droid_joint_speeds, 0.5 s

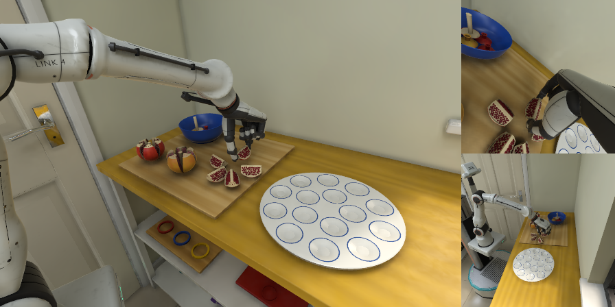R joints -19 10 100 -5 38 -18, 645 237 75, -1 0 -100, 91 41 -1, 35, tips 22 27 176, 21 106 178, 9 61 93, -14 58 83, -30 58 75. Torso joints 333. Base. Camera 282 -365 452, 41 77 -48, 86 -51 -9

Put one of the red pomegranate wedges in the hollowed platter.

[0.36, -0.14, 0.03, 0.22, 0.19, -0.50, 0.84, 0.000, 0.000, 0.000, 0.000, 0.000, 0.000, 0.000, 0.005, -0.004, -0.002, 0.004, -0.004, -0.002, 0.003, -0.006, 0.000, 0.000, 0.000, 0.000]
